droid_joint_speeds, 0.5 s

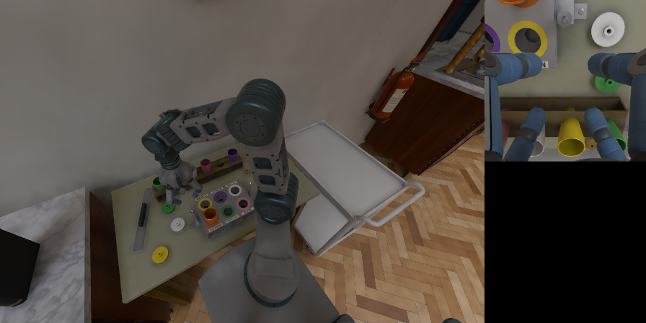R joints 35 -77 8 116 -1 56 0, 435 131 156, -1 0 -100, 72 70 -1, 67, tips 0 -43 157, 43 0 157, 0 43 157, -43 0 158. Torso joints 583. Base. Camera 7 123 752, 57 -32 -76, -49 -87 0

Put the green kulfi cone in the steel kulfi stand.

[-0.42, 0.63, 0.69, -0.87, -0.01, 0.18, -0.20, 0.58, 0.000, 0.000, 0.000, 0.000, 0.000, 0.000, 0.000, 0.000, 0.000, 0.000, 0.000, 0.000, 0.000, 0.000, 0.000, 0.000]
